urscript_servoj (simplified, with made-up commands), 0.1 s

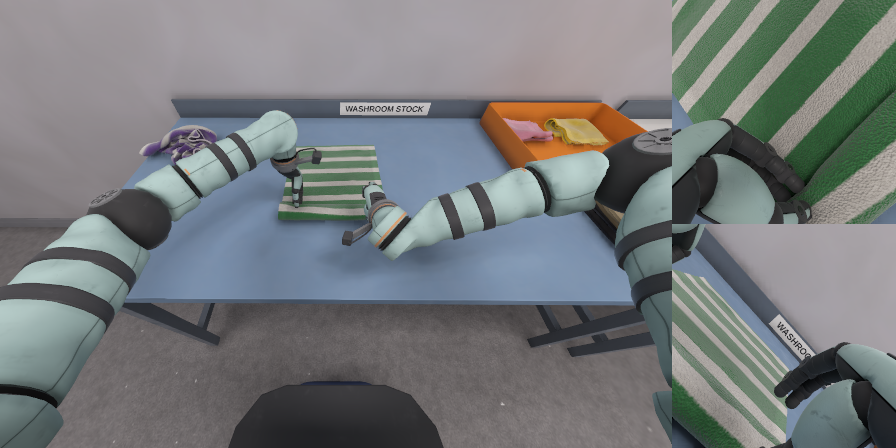R joints 101 48 -105 117 42 -91 144, 570 -80 855, 44 2 -90, 90 4 44, 46, tips 12 10 105, 18 69 106, 4 69 105. L joints 83 33 -57 62 105 -109 81, 604 104 828, -54 -2 -84, -84 -3 54, 7, tips 13 -29 104, 18 -47 105, 3 -50 105. Torso joints 172. Base. Head 0 40. Camera 191 0 1279, 60 0 -80, 0 -100 0
right: servoj([1.7638, 0.8395, -1.8267, 2.0506, 0.7332, -1.5948, 2.5109])
right: rq_move(111)
right: set_thumb([0.012, 0.010, 0.105])
right: set_index([0.018, 0.069, 0.106])
right: set_middle([0.004, 0.069, 0.105])
left: servoj([1.4548, 0.5676, -0.9981, 1.0900, 1.8309, -1.9097, 1.4074])
left: rq_move(233)
left: set_thumb([0.013, -0.029, 0.104])
left: set_index([0.018, -0.047, 0.105])
left: set_middle([0.003, -0.050, 0.105])
set_torso([0.172])
set_base([0.000, 0.000, 0.0000])
set_head([-0.0003, 0.7002])

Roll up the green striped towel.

right: servoj([1.7152, 0.8191, -1.8404, 2.0593, 0.6495, -1.6851, 2.5897])
right: rq_move(110)
left: rq_move(235)
